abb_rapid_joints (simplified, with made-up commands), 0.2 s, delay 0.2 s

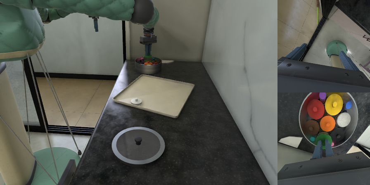R joints 80 2 -101 74 -97 76 -33, 788 234 97, 0 0 -100, -96 -29 0, 11. L joints -10 65 12 139 73 -109 42, 456 452 241, 0 0 -100, 0 -100 0, 110. Torso joints 801. Base. Camera 393 -1066 515, 22 85 -47, 97 -24 0
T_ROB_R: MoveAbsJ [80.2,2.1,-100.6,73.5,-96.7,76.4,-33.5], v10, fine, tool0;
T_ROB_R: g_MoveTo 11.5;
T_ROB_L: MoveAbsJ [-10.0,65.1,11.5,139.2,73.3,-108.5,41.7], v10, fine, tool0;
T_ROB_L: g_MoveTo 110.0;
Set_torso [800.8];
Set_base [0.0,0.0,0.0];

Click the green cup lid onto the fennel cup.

T_ROB_R: MoveAbsJ [79.9,1.8,-100.7,73.0,-97.0,76.1,-33.6], v10, fine, tool0;
T_ROB_R: g_MoveTo 7.4;
T_ROB_L: MoveAbsJ [-10.1,65.1,11.6,139.2,73.3,-108.5,41.6], v10, fine, tool0;
